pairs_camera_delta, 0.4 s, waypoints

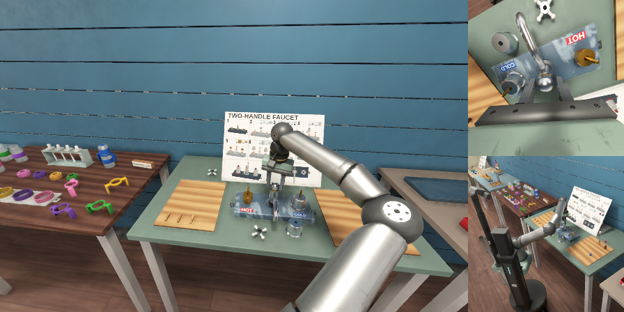R 164 118 741, -1 88 48, -91 -20 35, 40. Base. Camera 595, 0 -87 -49

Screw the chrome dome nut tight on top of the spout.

position x=+0 y=+0 z=+0 rotation rx=+0.6 ry=-29.4 rz=-16.3 | base forward=+0 left=+0 turn_left=+0.0
